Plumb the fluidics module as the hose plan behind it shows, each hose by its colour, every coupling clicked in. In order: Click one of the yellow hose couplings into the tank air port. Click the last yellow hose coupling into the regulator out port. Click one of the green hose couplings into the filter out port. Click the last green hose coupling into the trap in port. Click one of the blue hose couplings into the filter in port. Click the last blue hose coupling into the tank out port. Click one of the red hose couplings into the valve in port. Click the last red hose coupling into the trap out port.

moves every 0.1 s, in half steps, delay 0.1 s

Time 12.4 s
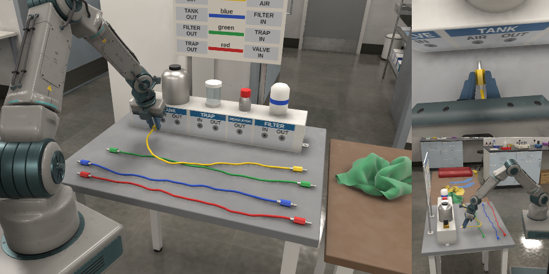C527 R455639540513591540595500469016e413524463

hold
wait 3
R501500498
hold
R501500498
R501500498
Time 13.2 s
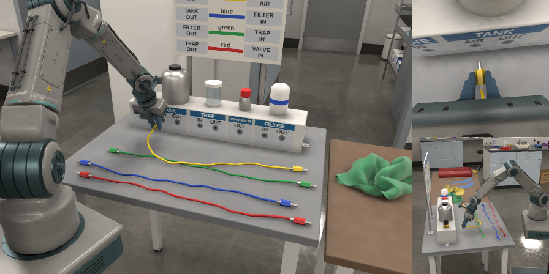C527 R456639541514591540594500467016e412525464

hold
hold
R501500508
R500500516
R501500520
R504498520
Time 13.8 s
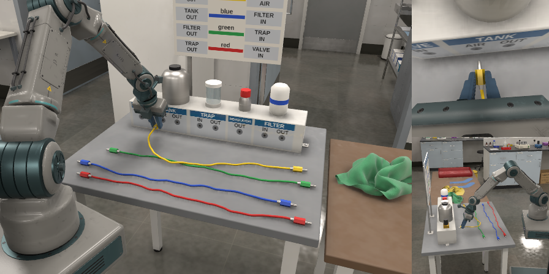C527 R456639543514591540594500467016e412526465

R505498518499500502500
R505500518
R504500517
R505500515
R505500518
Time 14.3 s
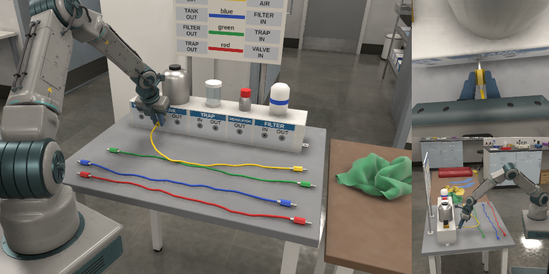C527 R457639548514591539594500467016e411530468

R507500519
R508500521
R508500521
R508500521
R509500524
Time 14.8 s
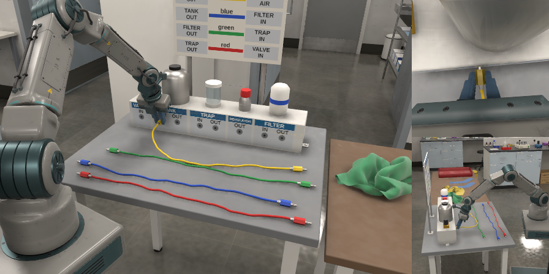C527 R458639551513592538594500467016e411533470

R508500521
hold
R503500505
R500500497
R500500494
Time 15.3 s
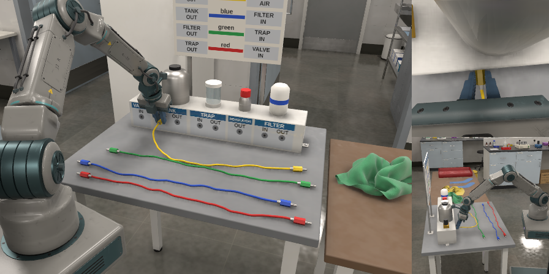C527 R459639552513591538594500467016e412533471

hold
hold
R501498498500500500520
hold
R500500500
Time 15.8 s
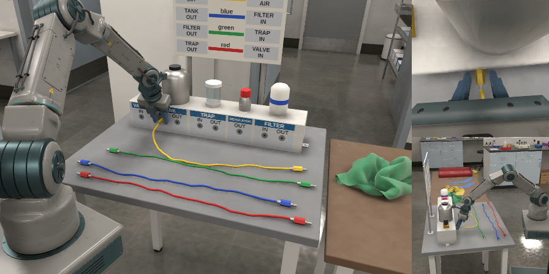C527 R459639552514591539594500467036e412532470

R500498500e489502504
R499484492500504500500e483494495
R504470480500508500500e482480484
R527458463500518500500e486474477
R552456450500528500500e493472475
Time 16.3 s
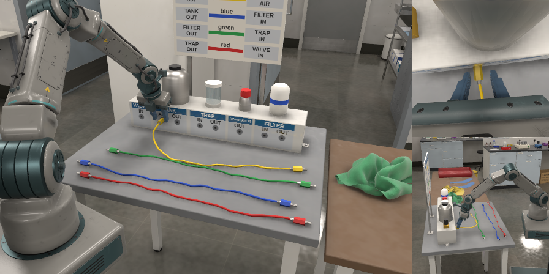C527 R460634549515591539593500463036e409530469

R573466444500532500500e503480481
R587478443500534500500
R595490443498534499500
R597496444498534499500
R597498447500534500500
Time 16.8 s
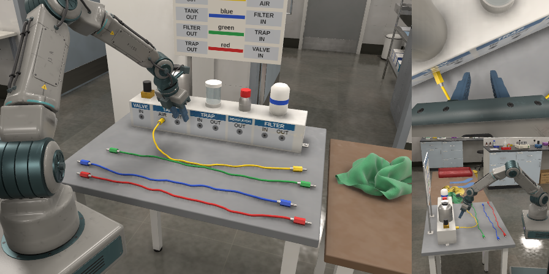C527 R482627534527591532577500436036e411526465

R599500448500534500500
R597500447500532500500e528520517
R597500447498532499500
R596498448501534498500
R597500447501534498500
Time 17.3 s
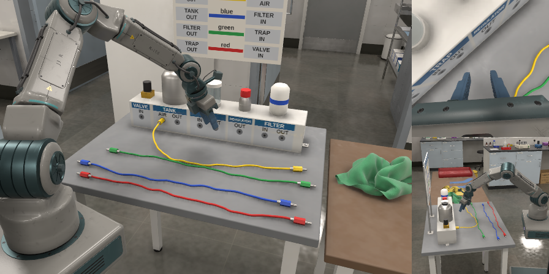C527 R508627519535591522554500416036e419530468

R597502447500532500500
R594504447500532500500
R594506447498532499500e549540517
R594508447498530499500e553546515
R596512448501528498500e560548510
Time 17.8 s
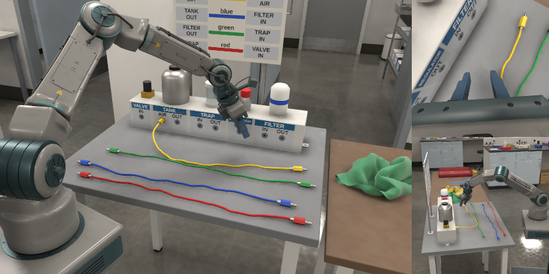C527 R534628505540591510525500403036e432539472

R594516447501528498500
R593520446500528500500
R590526449500526500500
R588528452501524498500
R578526457501520498500
